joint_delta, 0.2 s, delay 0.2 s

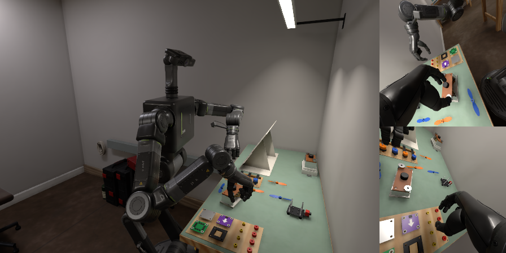R joints 12 41 -5 128 57 -89 -5, 373 -229 994, 0 0 -100, 77 64 0, 30, tips 15 24 124, 24 70 125, 6 69 125, -10 40 66, -21 39 60. L joints 78 42 -86 132 76 -56 7, 286 22 1026, 0 0 -100, -13 99 0, 41, tips 16 -19 124, 24 -74 126, 6 -74 125, -10 -40 66, -21 -40 59. Torso joints 381. Base. Camera 437 -945 1463, -34 91 -25, 94 35 0

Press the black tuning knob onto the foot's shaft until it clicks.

R502500500501500498501499t501500500r500500499l500500500 L505519488516501509498499t500500500i500500500m500500500r500500500l500500500 T499 B500500500
